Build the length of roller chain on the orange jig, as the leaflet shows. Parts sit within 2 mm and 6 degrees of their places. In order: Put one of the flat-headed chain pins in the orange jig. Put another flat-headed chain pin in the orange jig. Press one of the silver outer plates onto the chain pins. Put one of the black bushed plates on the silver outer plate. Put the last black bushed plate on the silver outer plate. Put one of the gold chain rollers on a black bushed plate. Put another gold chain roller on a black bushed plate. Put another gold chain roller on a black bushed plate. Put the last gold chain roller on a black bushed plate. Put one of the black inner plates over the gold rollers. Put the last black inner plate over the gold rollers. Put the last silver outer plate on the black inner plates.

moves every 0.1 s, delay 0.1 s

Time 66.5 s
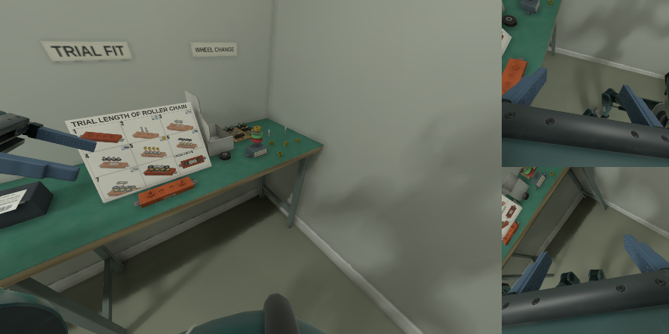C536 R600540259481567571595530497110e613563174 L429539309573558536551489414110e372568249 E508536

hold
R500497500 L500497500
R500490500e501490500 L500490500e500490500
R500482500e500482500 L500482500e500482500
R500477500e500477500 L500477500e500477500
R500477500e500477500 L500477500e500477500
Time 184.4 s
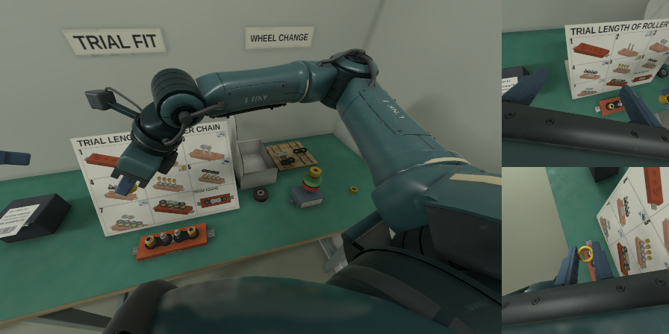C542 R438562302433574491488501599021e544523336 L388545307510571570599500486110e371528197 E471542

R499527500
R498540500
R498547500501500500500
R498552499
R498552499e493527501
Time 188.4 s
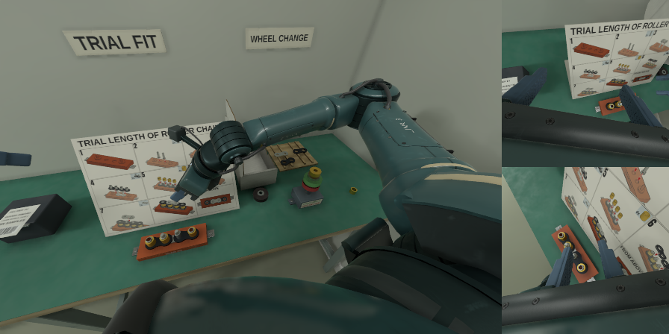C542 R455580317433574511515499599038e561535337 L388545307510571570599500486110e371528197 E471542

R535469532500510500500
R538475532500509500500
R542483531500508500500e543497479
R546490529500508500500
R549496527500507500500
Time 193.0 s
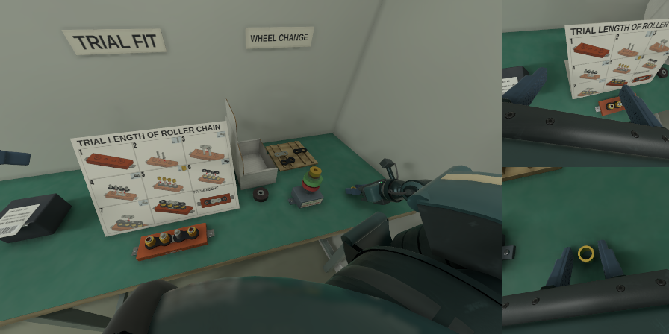C542 R596624356475572565593500537034e624551254 L388544307510571570599500486110e371528197 E471542

hold
hold
hold
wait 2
R500485500
R500468500
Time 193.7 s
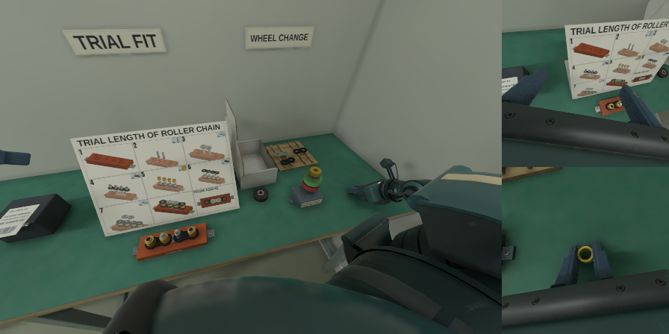C542 R596624356475572565593500537021e624551254 L388544307510571570599500486110e371528197 E471542

R498454499e499491486
R494447499500499500500e499491484
R488445497500496500500e499491487
R481446495500493500500e499493492
R477447495500491500500e500494495
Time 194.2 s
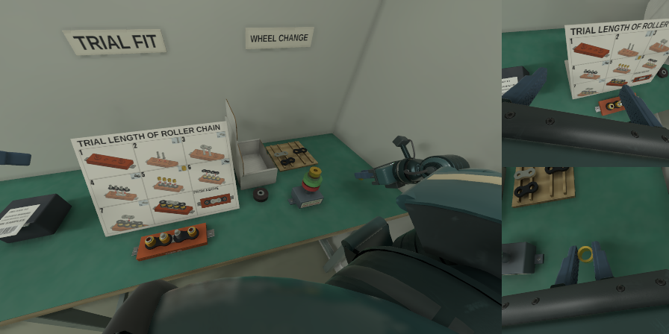C542 R593601355473572564592500539021e624546248 L388545307510571570599500486110e371528197 E471542

R475448495500490501500e500496502
R473448497500490501500e502496506
R470451499501490501500e502496514
R460464498500487500500e503498521
R450476498500485500500e503498528
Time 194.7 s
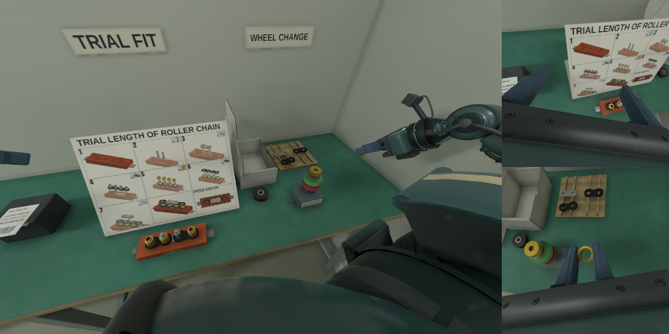C542 R580573353463572558584500554021e625543249 L388544307510571570599500486110e371528197 E471542

R443490497500484500500
R441497497500484501500
R440500498500484501500
R440501500500485500500
R441500500500486500500
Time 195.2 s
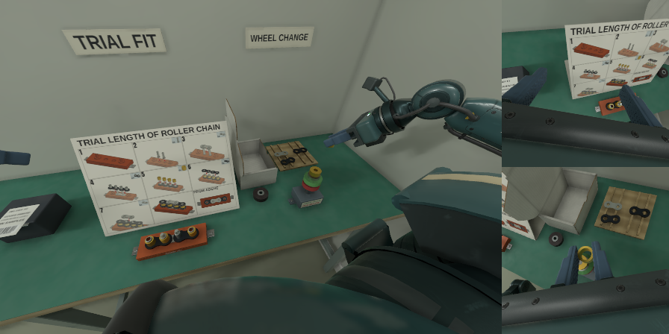C542 R550567351448572545565500576021e625540267 L388544307510571570599500486110e371528197 E471542

R441500498500486501500
R441500496500487501500
R441500494500488500500
R442500490500489500500
R443500487501489501500
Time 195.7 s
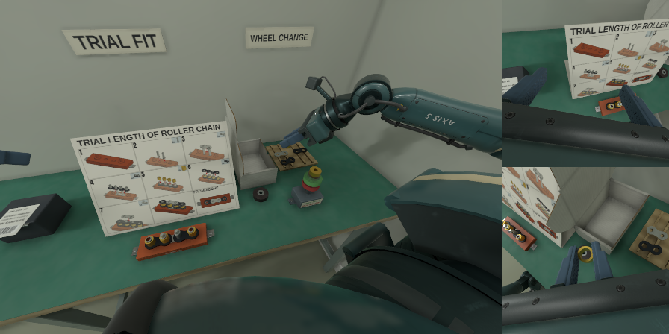C542 R519567349438572531545500590021e618538294 L388544307510571570599500486110e371528197 E471542

R444500483501489501500e470499542
R445500480500489500500e466496541 Le500499499
R447499476500489500500
R448499474500488500500
R450500470500488500500
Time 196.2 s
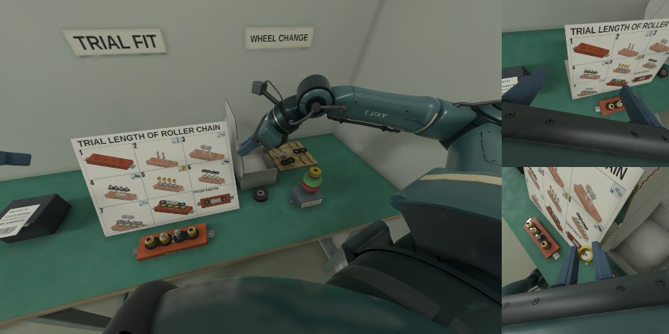C542 R489567339433572518526500597021e600537317 L388545307510571570599500486110e371528197 E471542

R451501467500488501500
R454507464500487501500e457500525
R458516465500486500500e458502521 Le500501500
R464529469500488500500e461508516
R469540473500489500500
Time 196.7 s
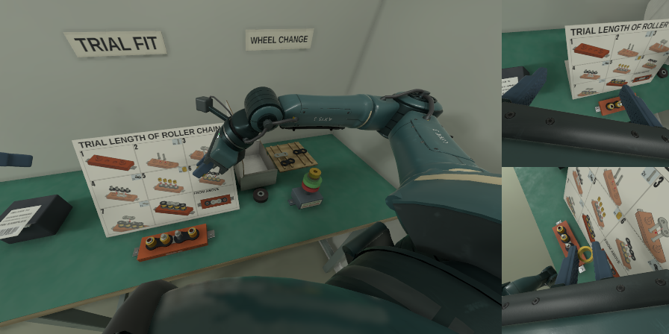C542 R464571321431572502502500600021e577538332 L388545307510571570599500486110e371528197 E471542

R473544477500490501500
R476548479500490500500
R477549481500490500500
R479548483500491500500e474523501
R484540487500493500500
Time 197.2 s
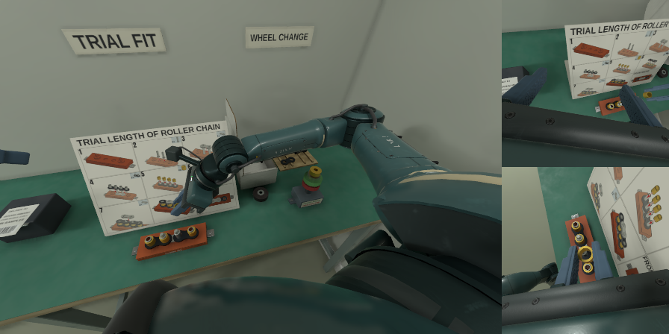C542 R450594308432572488483500598021e560549336 L388544307510571570599500486110e371528197 E471542

R490530492500496500500
R496517497500498500500
hold
hold
hold
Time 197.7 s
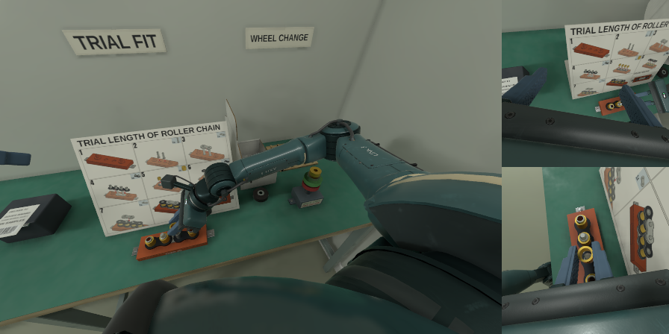C542 R445607304433572483475500597021e553556336 L388545307510571570599500486110e371528197 E471542

R500500500
R500501499
R500506499
R499511498
R499512499
R500510500
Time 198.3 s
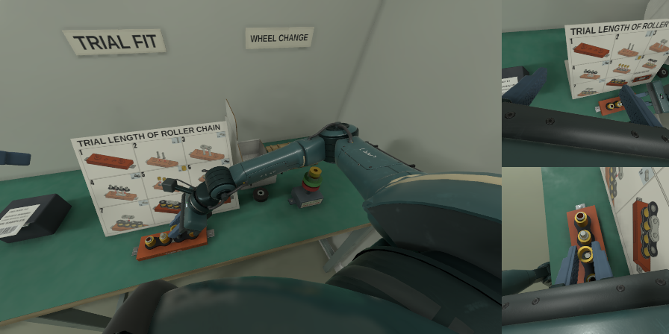C542 R444611303433572483475500597021e553558335 L388545307510571570599500486110e371528197 E471542

R501510501
R501511500
R500512500
R500512500
R500508500
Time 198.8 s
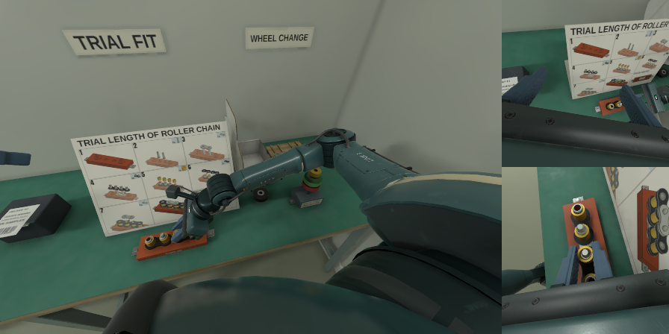C542 R444616303433572483475500597021e553561335 L388545307510571570599500486110e371528197 E471542

hold
hold
R501502500500500499510
R501502500500500499507
R500500500500500500500
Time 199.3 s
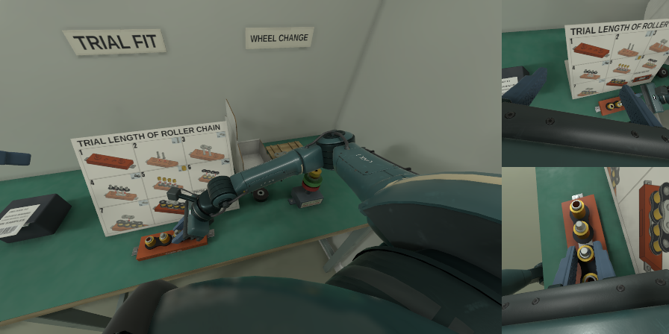C542 R445618303433572483475500597029e553562334 L388545307510571570599500486110e371528197 E471542

hold
R500491500 L500507497500500500489
R500476500 L500519491
R501460502500501500500e503477506 L500531486500500500481
R504449503500502500500e506471506 L501537483
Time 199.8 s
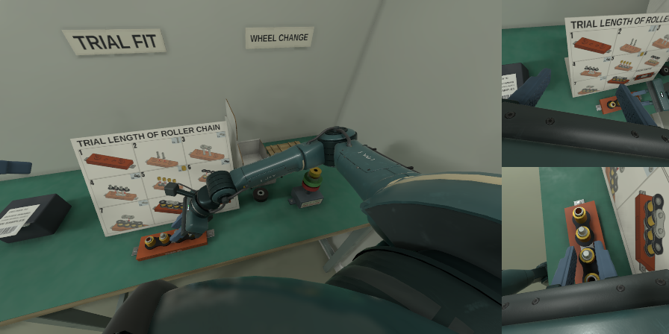C542 R445608304433572483476500597028e554557336 L388552303510571570599500486091e371531193 E471542

R507444505500503500504e510468505 L501540481500500500481
R509443507500504501500e513469503 L501541481
R511444509500504501507e515469501 L500541481500501499480
R514445511500504500500 L500541481
R521451515499506500500 L501541481500500500481
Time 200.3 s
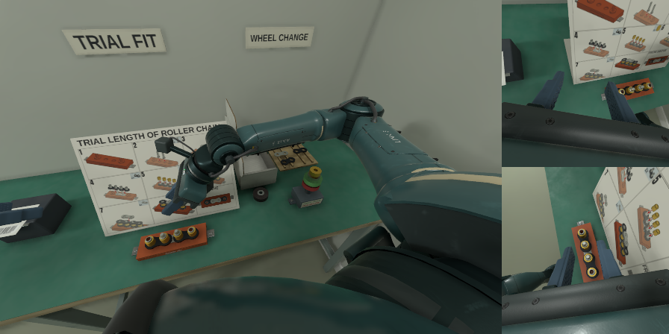C542 R450581307431572488482500598035e559544337 L388571295511571570599500485059e373537183 E471542

R530461522499509500500 L501541481500500500500
R539475528500512500500 L501537483500500500487
R544488532500513500500 L501530486
R547496534500513500500 L500520491
R548500535500513500500e550502473
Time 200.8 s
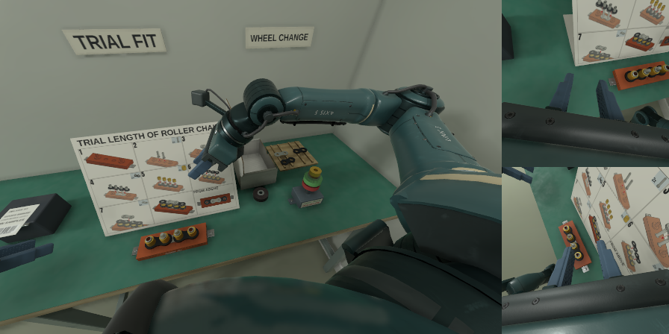C542 R468567321430572501501500600035e579536331 L388591286510571570599500485036e376540174 E471542

R548500535500514500500e547499469
R548501534500514500500 L500500500
R548501534500513500500
R548501535500513500500
R546509533500513500500
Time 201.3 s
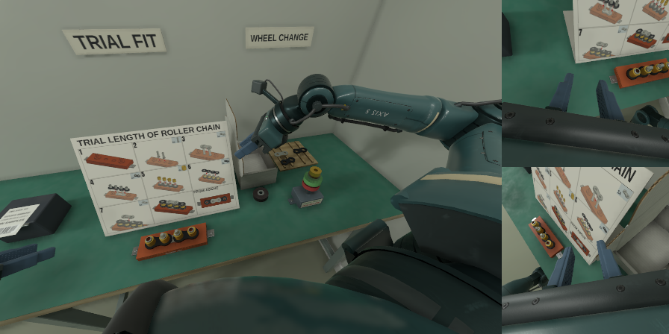C542 R494567340432571518526500597035e603537315 L388592285510571570599500485036e377540173 E471542

R542521529501513500500
R532535522501510500500
R518546513
R507547506500501499500
R502539501
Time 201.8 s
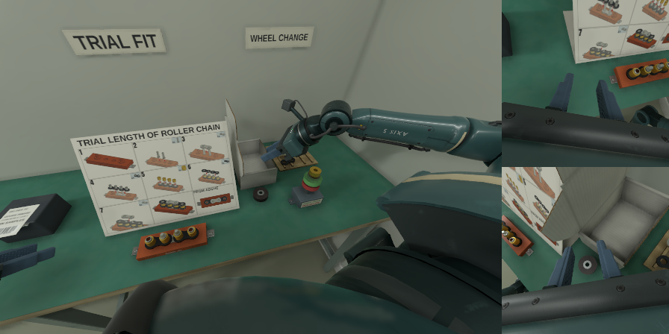C542 R510583352435571529541500591035e613539302 L388592285510571570599500485036e377540173 E471542

R500524499
R500510499
R500502500
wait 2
R500500500 B499499502
B496495508
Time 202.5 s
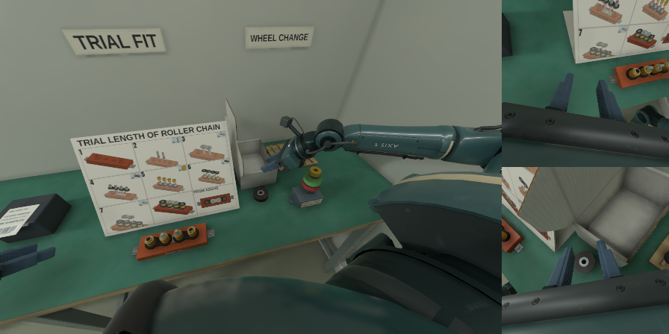C542 R510592352436571529541500591035e613540303 L388592286510571570599500485036e377540173 E471542

B491489516
B486483525
B483478533
B480473540
B477469546
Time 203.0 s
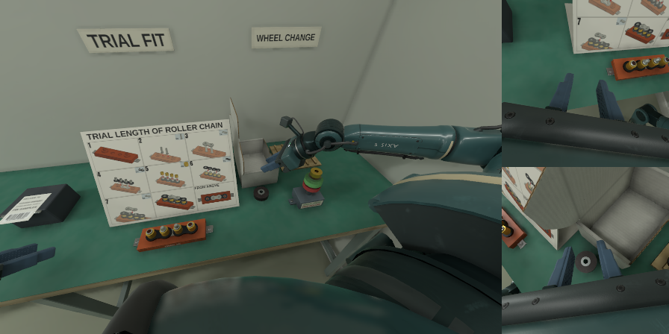C542 R510592352436571529541500591035e613541303 L388592286511571570599500485036e377540173 E471542

B474466551
B472464554
B471462556
B472461557
B472462556
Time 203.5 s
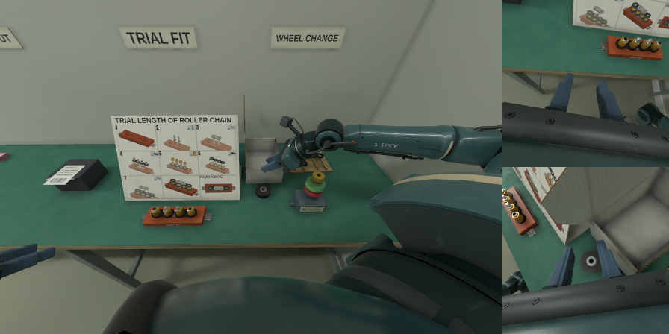C542 R510592352436571529541500591035e613541303 L388592286510571570599500485036e377540173 E471542

B473464553
B475466550
B477469546
B480474540
B483479532
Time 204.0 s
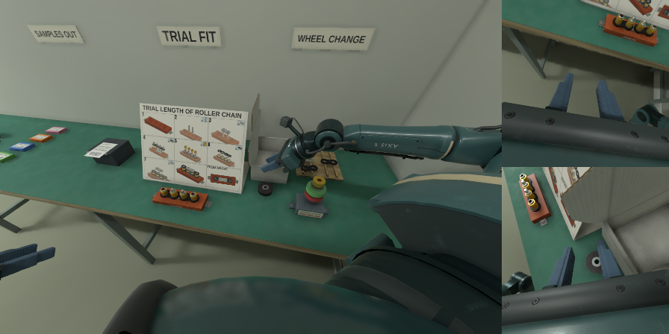C542 R510592352436571529541500591035e612541303 L388592285510571570599500485036e377540173 E471542

B487484524
B492489516
B497495508
hold
hold
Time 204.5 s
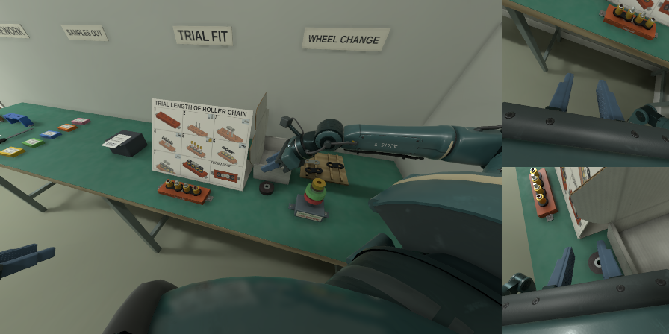C542 R510592352436571529541500591035e612541303 L388592285510571570599500485036e376540173 E471542

hold
hold
hold
hold
R512503505499500498503
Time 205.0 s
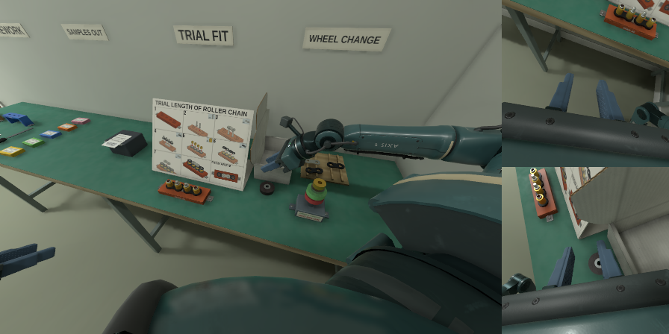C542 R510592352436571529541500591035e613540303 L388592285510571570599500485036e377540173 E471542

R526507510498501495505
R538510514497502493500
R545512517496502492500
R549513518495502491500
R550513519495501491504
